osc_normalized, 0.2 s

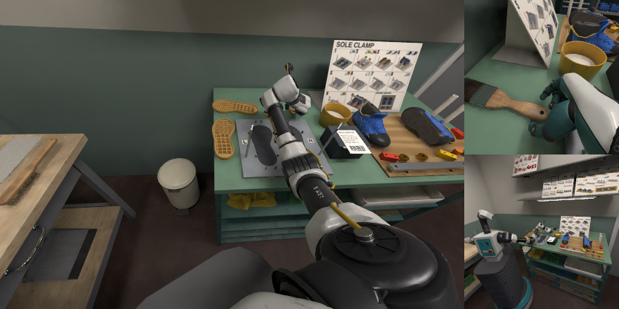R 546 -657 30, 45 -28 -85, -52 -85 0, 30, tips 15 16 124, 15 78 125, 6 44 75, -10 40 67, -22 39 59. Base. Head -30 45. Camera 117 -46 497, 53 -35 -77, -50 -87 5

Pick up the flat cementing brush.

[0.057, -0.037, -0.068, 0.000, 0.000, 0.000, 0.37, 0.000, 0.000, 0.000, 0.000, 0.000, 0.000, 0.000, 0.000, 0.000, 0.000, 0.000, 0.000, 0.000, 0.000, 0.000, 0.000, 0.000, 0.000, 0.000, 0.000]
